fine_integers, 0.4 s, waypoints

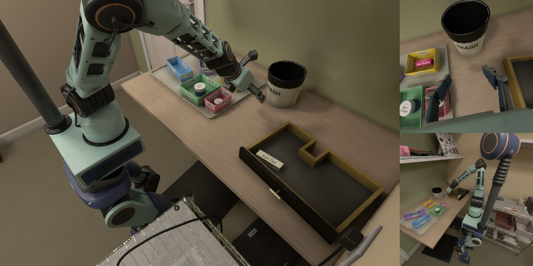R 522 -188 116, 59 0 -81, 2 -100 1, 90. Base. Camera -81 -650 712, 41 54 -73, 75 -65 -7
52204,-18778,11589,29840,289,9790,8964,0,0,0

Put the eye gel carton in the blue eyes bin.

47009,-27015,11430,29996,726,9689,9462,-4,-12,1
